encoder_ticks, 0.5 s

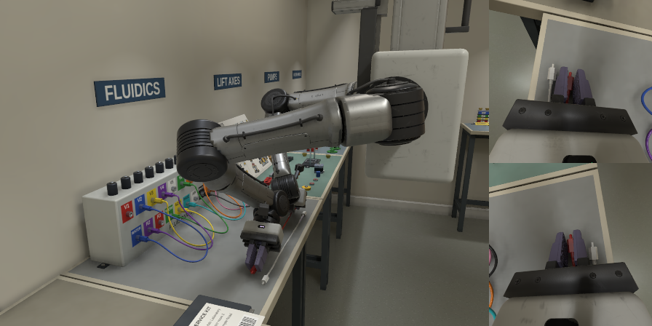R joints 87 10 -138 115 82 -100 20, 326 -197 38, 2 -81 -58, -100 -2 0, 13. L joints 82 20 -133 118 75 -107 18, 324 228 37, 1 81 -58, 100 -1 0, 13. Torso joints 408. Base. Camera 52 976 494, 35 -90 -25, -93 -36 -2
3033,2163,482,3361,2985,905,2279,13,2982,2271,538,3388,2902,825,2251,13,408,0,0,2048

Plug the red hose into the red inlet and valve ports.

3206,2123,527,3443,2897,908,2033,0,3188,2332,502,3557,2755,854,1997,0,407,0,0,2048
